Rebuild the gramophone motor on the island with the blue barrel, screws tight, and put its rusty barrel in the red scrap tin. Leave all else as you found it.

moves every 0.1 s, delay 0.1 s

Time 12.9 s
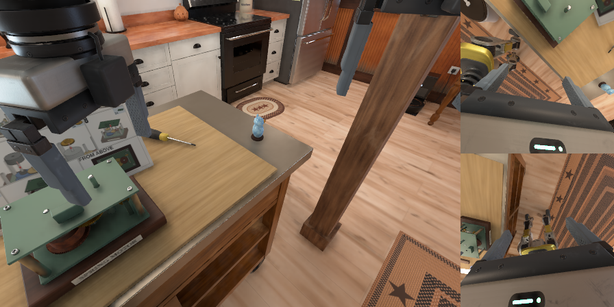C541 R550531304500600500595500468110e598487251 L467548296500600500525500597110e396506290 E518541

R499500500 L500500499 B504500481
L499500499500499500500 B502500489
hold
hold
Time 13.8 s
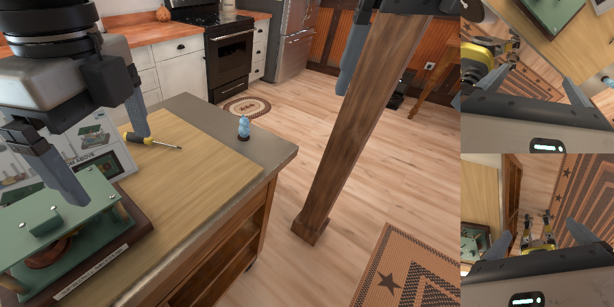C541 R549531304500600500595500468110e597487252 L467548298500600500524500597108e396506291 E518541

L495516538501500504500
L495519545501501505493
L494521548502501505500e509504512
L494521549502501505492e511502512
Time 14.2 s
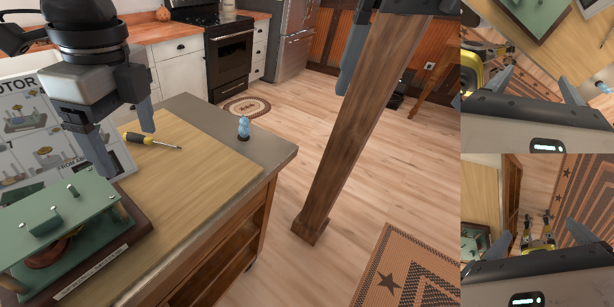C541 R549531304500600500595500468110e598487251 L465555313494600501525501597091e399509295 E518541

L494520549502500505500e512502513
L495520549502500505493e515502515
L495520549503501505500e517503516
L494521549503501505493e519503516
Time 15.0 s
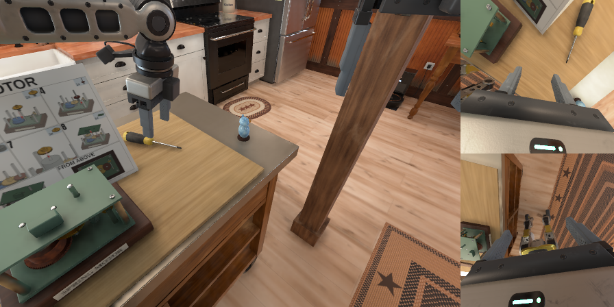C541 R549531304500600500595500468110e597487251 L459574357478597505527501596061e416513309 E518541

L489523547503500504500
L484525543502501504497e522513513
L478528539502501503500e518515511
L474530535502501502500e513517508
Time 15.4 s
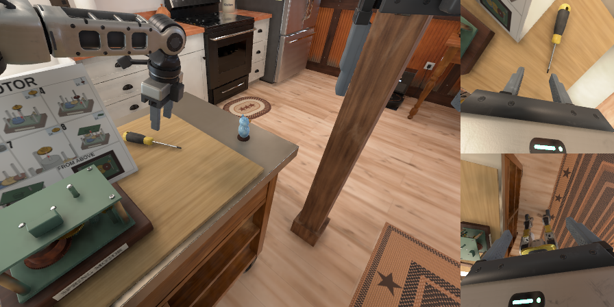C541 R549531304500600500595500468110e598487251 L454583374472596506527501596052e425519315 E518541

L469531528502500502500
L467531522
L469527516
L474521510501501500497
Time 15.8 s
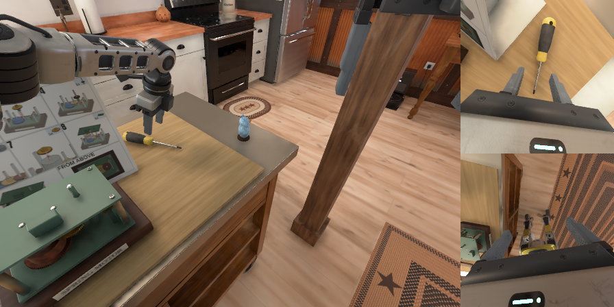C541 R549531304500600500595500468110e597487251 L440597385470595508527501596052e427527317 E518541

L485512505501501500497
L495504502
hold
hold
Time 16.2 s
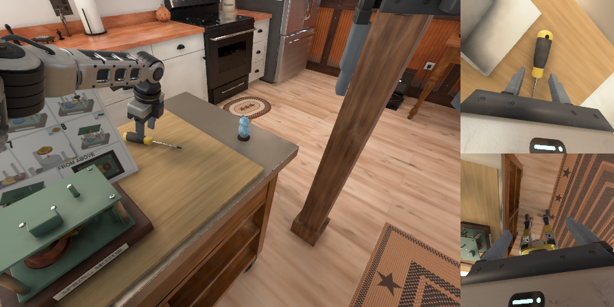C541 R549531304500600500595500468110e597487251 L435601387470595509528500596049e427530317 E518541

hold
hold
L498507502500498500500
L497514503500497500500
L498520502
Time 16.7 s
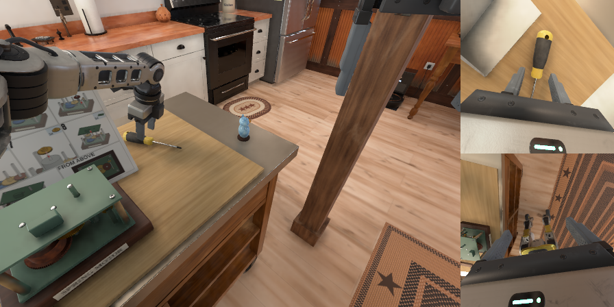C541 R549531304500600500595500468110e597487251 L434604387470595508526500597049e428532318 E518541

L500520501
L500516500
L500510500
L500504500500500500500
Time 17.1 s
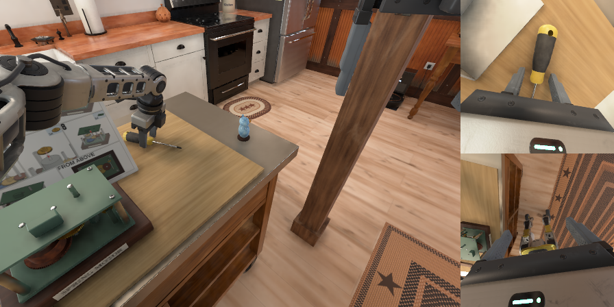C541 R549531304500600500595500468110e597487251 L434611388470595508525500597049e430536318 E518541

L500501500
hold
hold
L500500500500500500460
L500500500500500500460
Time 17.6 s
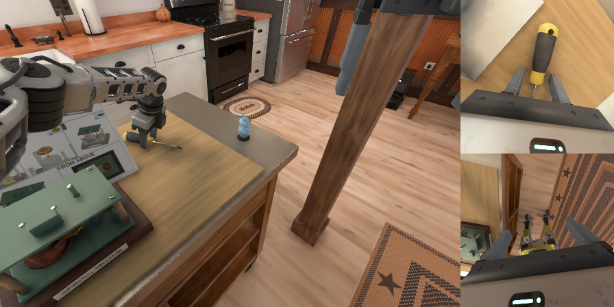C541 R549531304500600500595500468110e597487251 L434611388470595508525500597027e430536318 E518541

L500500500500500500463
hold
L501493499
L504482499
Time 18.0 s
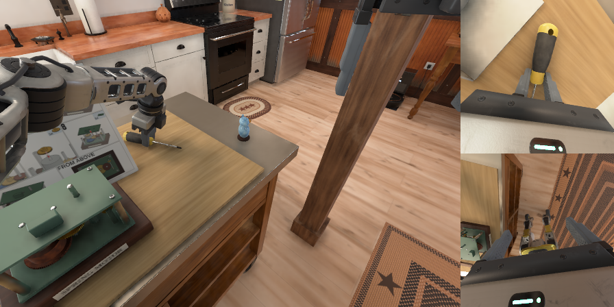C541 R549531304500600500595500468110e597487251 L434610387470595508525500597027e430535318 E518541

L512470497e498479499
L524463494
L534462491500499500500
L539464489500498499500
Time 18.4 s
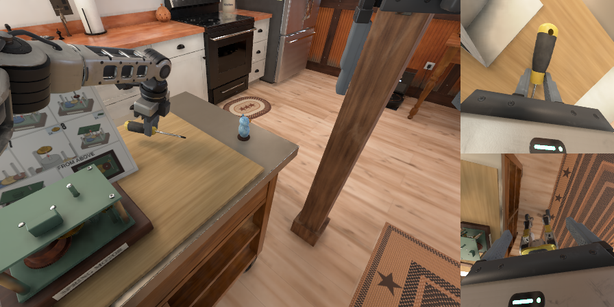C541 R549530304500600500595500468110e597487251 L444595385470595508525500597027e430526318 E518541

L541467485500493496500
L540469480500484492500
L539471474501474487500e494483495
L536474469501465482500e482482490
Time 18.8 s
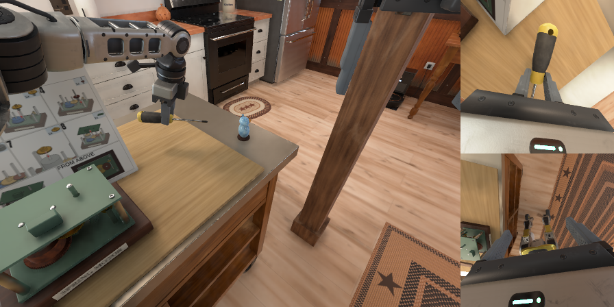C541 R549530304500600500595500469110e597487251 L461582377480598504502497600027e430519317 E518541

L533476466499459479500
L531479465496455478500
L529480465492454480500
L528480465488455481500e476497488
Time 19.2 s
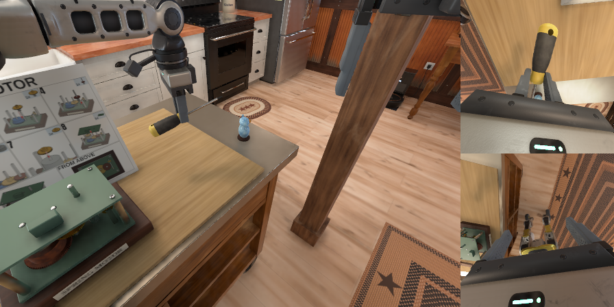C541 R549531304500600500595500468110e598487251 L474573362510599496443509581027e419516312 E518541

R495497501501500503490 L528479465484456481500e478497488
R487492502503500510500 L528478465480456482500e478499487
R481488504505500514489 L528478466477457484500
R479486504505500516500 L529478466474459485500
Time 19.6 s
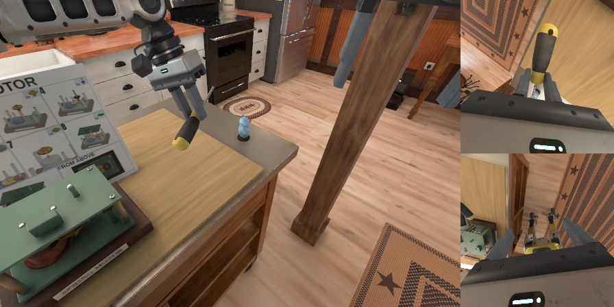C541 R543527305485599505594516469089e599488251 L488562345543589485412545516027e410515307 E518541

R479486504505500516490 L528477465471461485500
R479486504505500516500 L527476466468463486500
R478486504505500516489 L527476466465465488500e485503489
R478486504505500516500 L527476466462468489500e488501490
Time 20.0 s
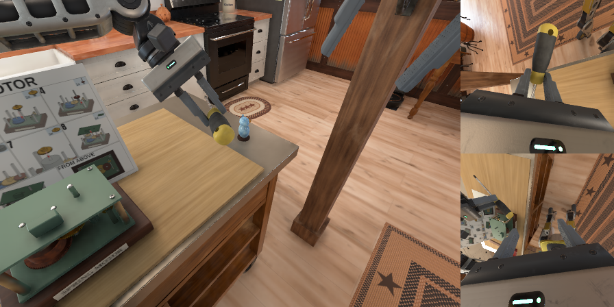C541 R534521307462592512587540471068e602491250 L500552330568569477431551448027e403516302 E518541

R480486504506500516490 L527476466460471489500e488504491
R480486503506500515500 L526476467458474490500e489517495
R484489503504500512500 L524477470460478491500e491524498
R492494502 L519481475465483493500e493525499
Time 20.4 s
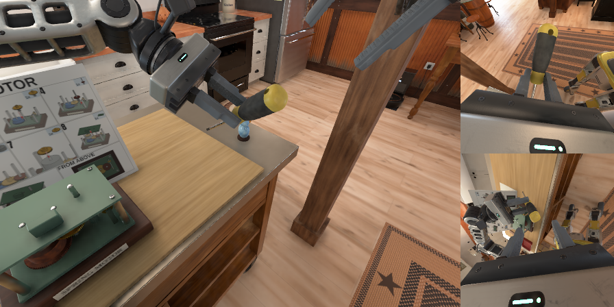C541 R527516308446582518578557474058e605494250 L509544318584546472459519411027e399522300 E518541

L513486483475490495500e496518500
L505494493488496497500e499508500
L501498499
hold
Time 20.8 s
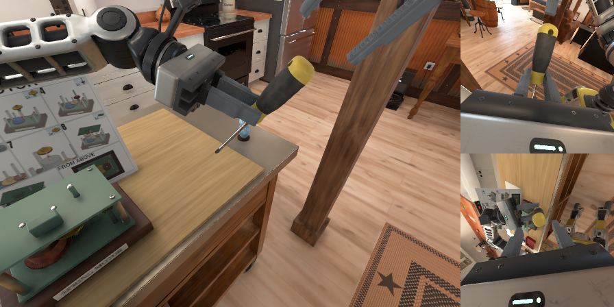C541 R527515308445582518578558474058e605494250 L513540313589536470468499405027e398526300 E518541

hold
R496512501501500501500
R491523503
R485530505500500501500e499505507
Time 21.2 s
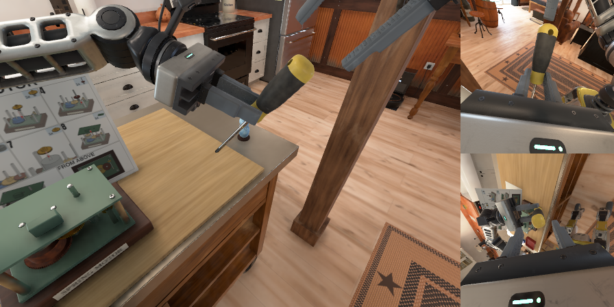C541 R525520309445581519577559475058e605496251 L513540313589536470468500405027e398526300 E518541

R480531507
R479530506
R482526506
R488518504
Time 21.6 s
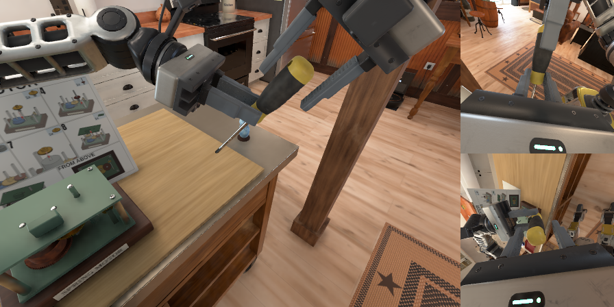C541 R517533312444581519577559475058e603498256 L513540313589536470468500405027e399526300 E518541

R493511502
hold
hold
hold
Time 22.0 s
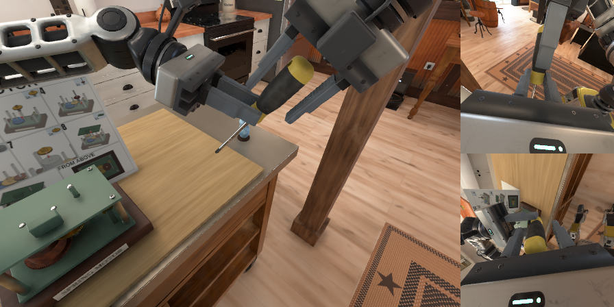C541 R515536312444581519577559475058e602499258 L513540313589536470468500405027e398526300 E518541

R500500500500500500460
R500500500500500500460
R500500500500500500460
R501500500500500500490
R501500500500500500490
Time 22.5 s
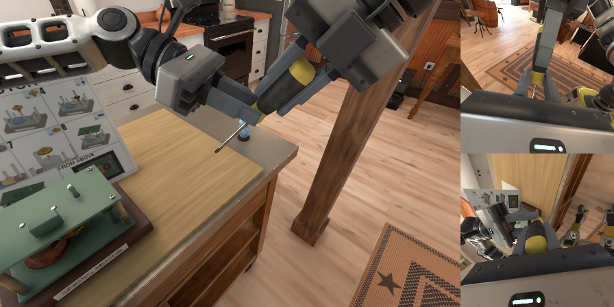C541 R515536312444581519577559475029e602499258 L513540313589536470468500405027e399526300 E518541

R500500500500500500490
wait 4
L500500500500500500529
hold
hold
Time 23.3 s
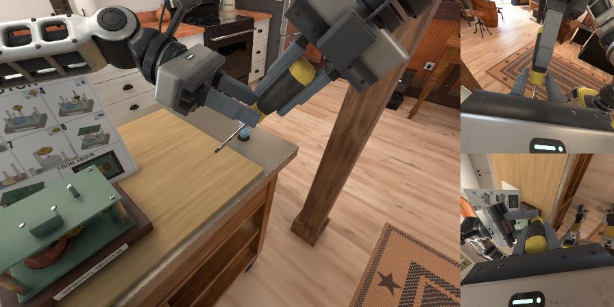C541 R515536312444581519577559475029e602499258 L513540313589536470468500405056e399526300 E518541

R500500500
L495498501
L485496504e492508493
L475493508
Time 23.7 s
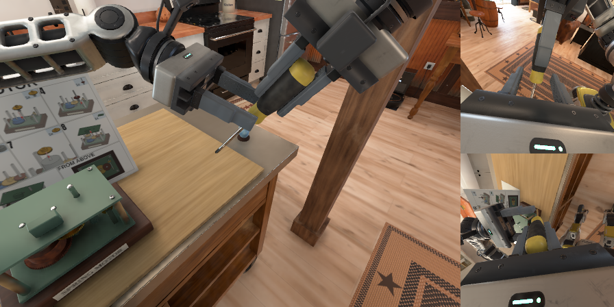C541 R515536312444581519577559475029e602499258 L510539314589536470468500405056e397527299 E518541

L467491511
L467490511
L472491509
L482495506500500500500
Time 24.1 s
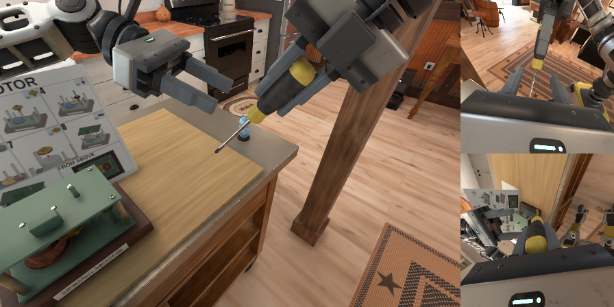C541 R515536312444581519577559475029e602499258 L497535318589536471469500405056e391529292 E518541

L492498502
hold
hold
hold
B500500505
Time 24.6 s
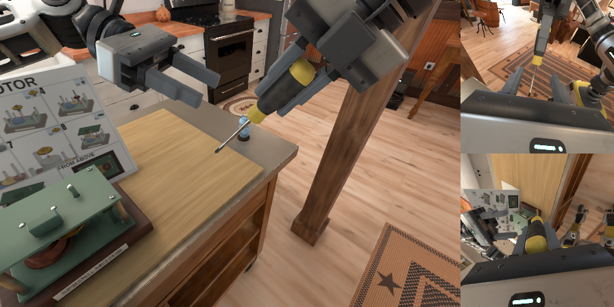C541 R515536312444581519577559475029e602499258 L495535319589536471469500405056e390529291 E518541

B500500513
B500500522
B500500530
B500500539
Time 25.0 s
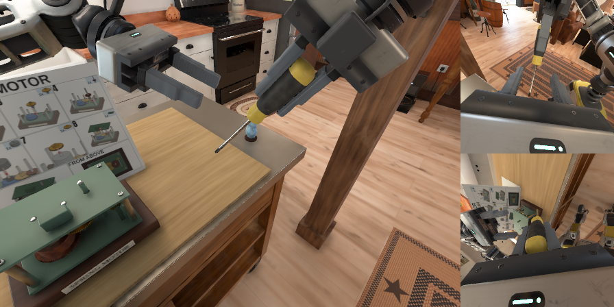C541 R515536312444581519577559475029e602499258 L495535319589536471469500405056e390529291 E518541

L499499500 B500500547
R499500500 B500500554
B500500561
B500500567
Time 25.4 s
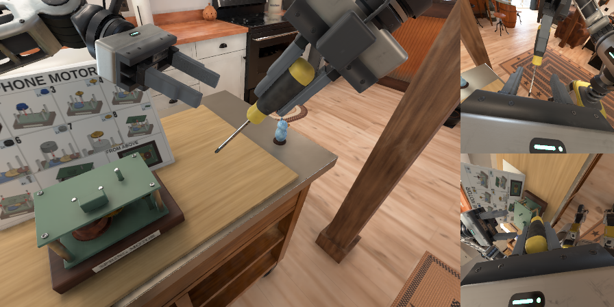C541 R515536312444581519577559475029e603499255 L494535319589536471469500405056e392529294 E518541

R499499500 B500500572
L499500500 B500500576
B500500579
B500500581
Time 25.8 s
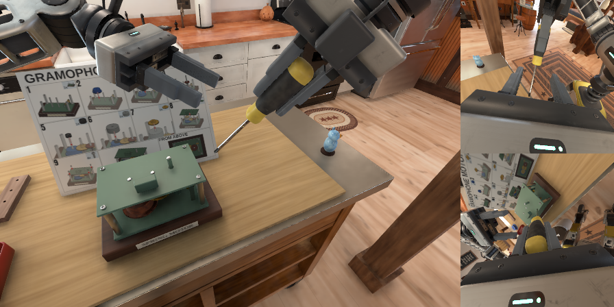C541 R514536312444581519577559475029e603499255 L494535319589536471469500405056e393529294 E518541

B500500582
B500500583
B500500582
B500500580
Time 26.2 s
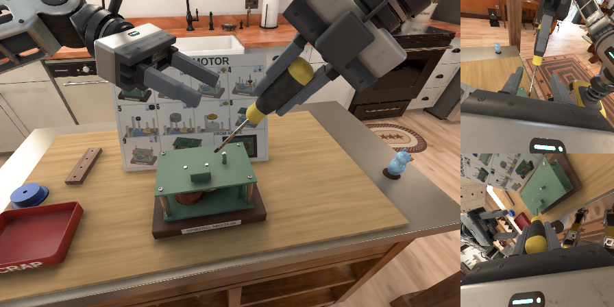C541 R514536312444581519577559475029e602499258 L494535319589536471469500405056e390529291 E518541

B500500577
B500500573
B500500568
B500500562
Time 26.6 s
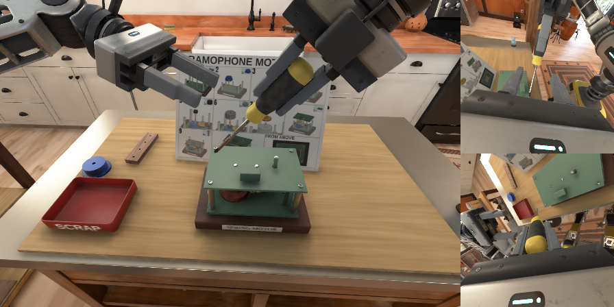C541 R514536312444581519577559475029e603499255 L494535319589536471469500405056e392529294 E518541

L501500500 B500500556
B500500550
R501500500 B500500542
B500500533
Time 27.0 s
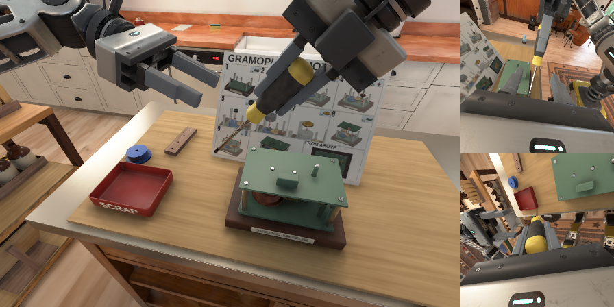C541 R514536312444581519577559475029e602499257 L494535319589536471469500405056e391529293 E518541

B500500524
L501500500 B500500516
R501500499
L501500500
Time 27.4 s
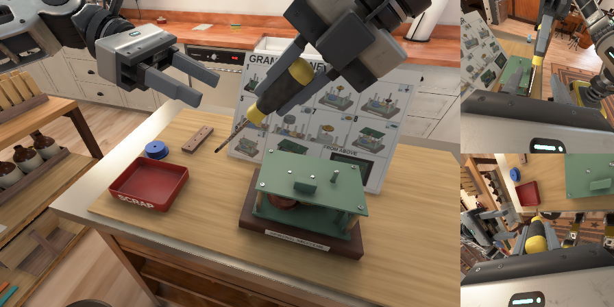C541 R515536312444581519577559475029e602499258 L495535319589536471469500405056e391529291 E518541

hold
hold
hold
L494506501517507501497
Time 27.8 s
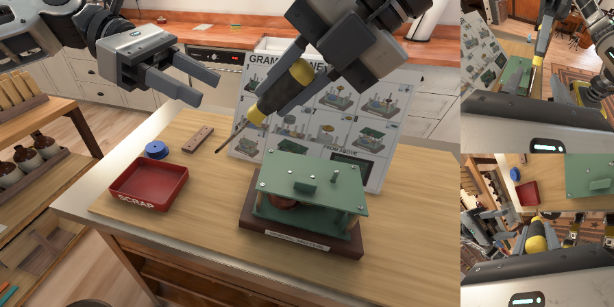C541 R515536312444581519577559475029e602499258 L495535319589536471469500405056e390529291 E518541

L488511502533514503496
L485514502540519504500
R500500500498503500500 L484514502540522504500
R500500501489516500500 L484514502539524504500
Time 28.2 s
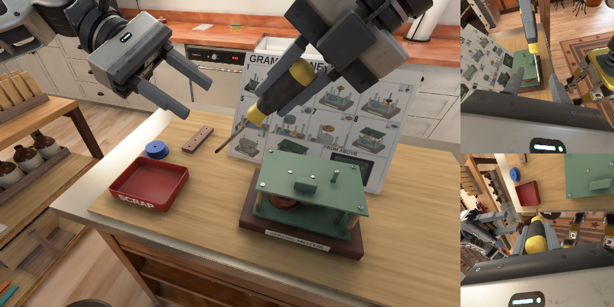C541 R515536312444581519576559473029e602499258 L489540320579555473445544429052e391529292 E518541

R501499502479530500500 L484514502538526505497
R501498502474537499500 L483514502536529506500
R501498502475539499500e479476497 L483514503534531506500e502495503
R501498502476541498500 L483514503532533506500
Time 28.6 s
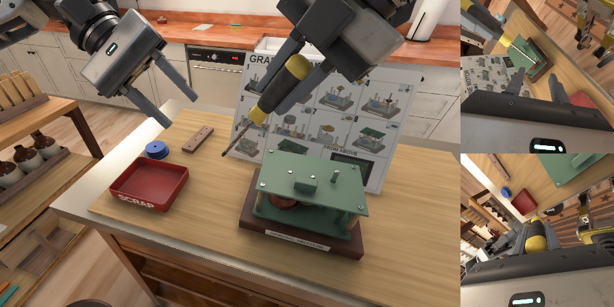C541 R515535313454587515550540423029e595490257 L482546321564574478423563488049e391528292 E518541

R502498502478542498500 L483513502531534507496
R501498502480542498500e476479496 L483513503529535508500
R501498502481542497500 L483512503526537509500
R501498502482543497500 L483512503524539510500
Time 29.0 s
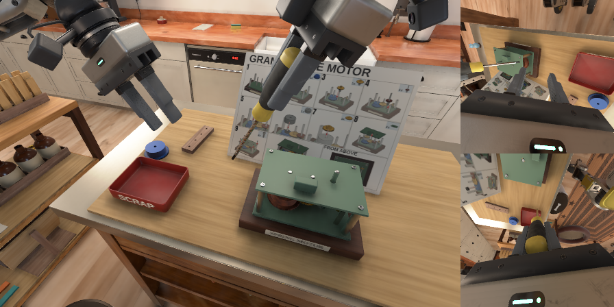C541 R516535314467594511485506401029e584481256 L473552322542590486432541560045e393527294 E518541

R502498502483544497500e472484496 L483512503522540510497
R502498503485545496500 L483512502518541511500
R501498502486545495500 L482512502515542512500e506497506
R501498502488545495500 L482512503513543513500e505495505
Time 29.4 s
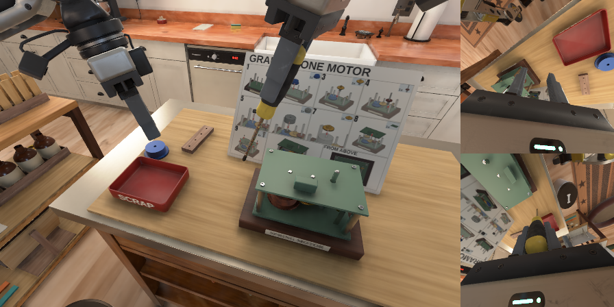C541 R516534315480598507427490433029e572475254 L466557324519598491478513597042e395527296 E518541

R502498503490545495500 L482512503511542513497
R502499502492545494500e479497502 L484513502509538512500
R501501502493546493500e484502506 L488512502508531509500
R501505502494546493500e485504509 L493508502505518505500
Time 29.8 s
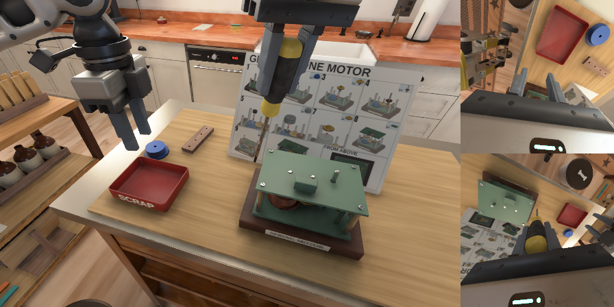C541 R517534316493600504400493495029e563473254 L460562325501600500528500596039e395527297 E518541

R501510502494543494500e486505510
R501516502496531496500e490506509
R501519501497517497500e497506508
R501513500499507499500
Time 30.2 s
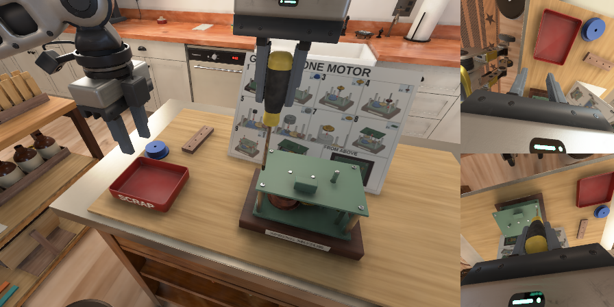C541 R517541316500600500406500534029e559476258 L459563325500600500530500595039e395527297 E518541

hold
hold
R500499500500500500500
R500501500500501500500
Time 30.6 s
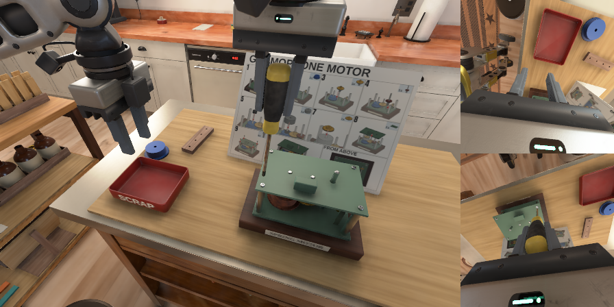C541 R518541316500600500406500535029e559476258 L459563325500600500530500595039e395527297 E518541

R500508500500507500500
R500515500500512500500e501504504
R500517500500509500500e504506506
R500514500500499500500e507507507
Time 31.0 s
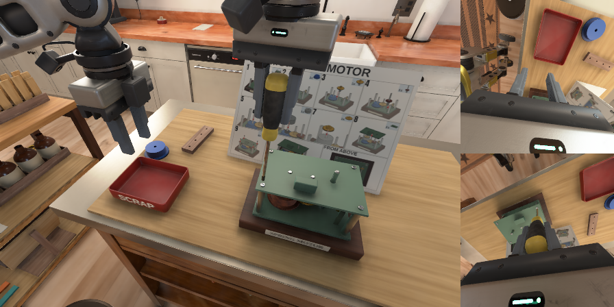C541 R518547316500600500411500546029e560477259 L459563325500600500530500596039e395527297 E518541

R500507500500476500500e510508508
R500503500500453500500e514510509
R500502500500443501500
R500502500499441501500
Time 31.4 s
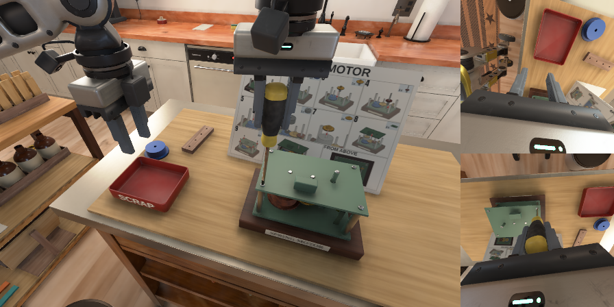C541 R518548317500600500400500491029e565481263 L459563325500600500530500596039e395527297 E518541

R500502500499440500500
R500502500500440500500e512513509
R501502500500440501500
R501502500500440500500
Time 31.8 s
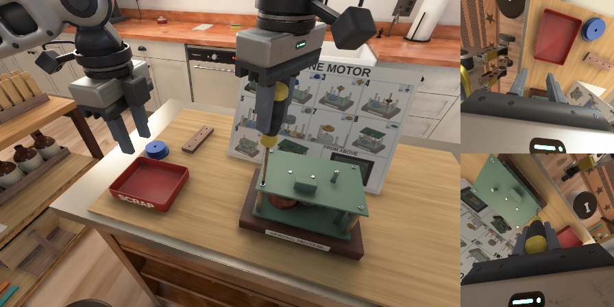C541 R518548316500600500443500418029e570487267 L459563325500600500530500596039e395527297 E518541

R500502501500440500500
R500502501500440500500e507513508
R500502501500440500500
R500502500500440500500
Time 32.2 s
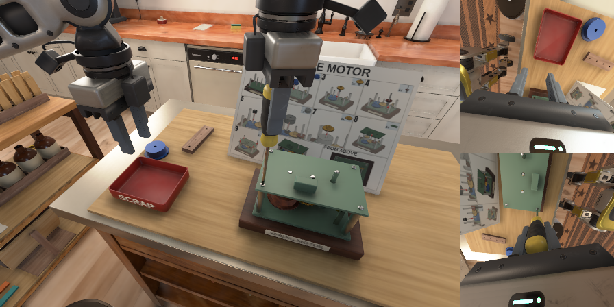C541 R517548316500600500538500407029e573493271 L459563325500600500530500596039e395527297 E518541

R500502501500440500500e505510505
R501502501500439501500
R500502501500440501500e504510504
R500502501500440500500
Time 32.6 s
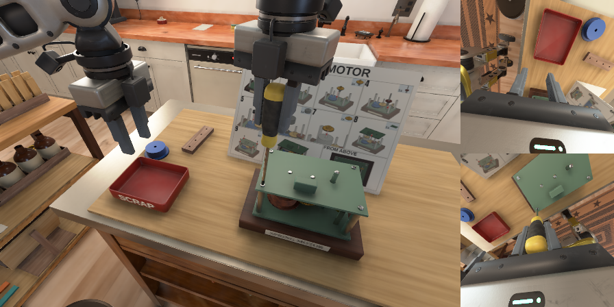C541 R518548316500600500592500460029e575497273 L459563325500600500530500596039e395527297 E518541

R500502501500440500500
R500502501500444500500
R500502500500464501500
hold
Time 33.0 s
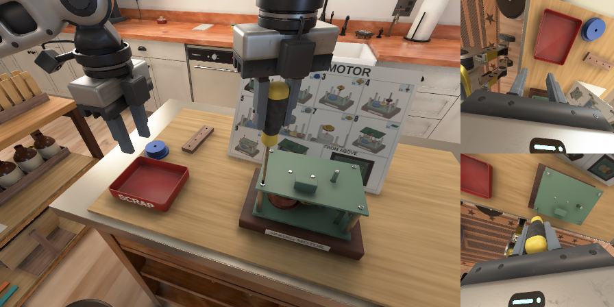C541 R518547316500600500595500532029e576502275 L459563325500600500530500596039e395527297 E518541

hold
R499502501500499500500
hold
hold
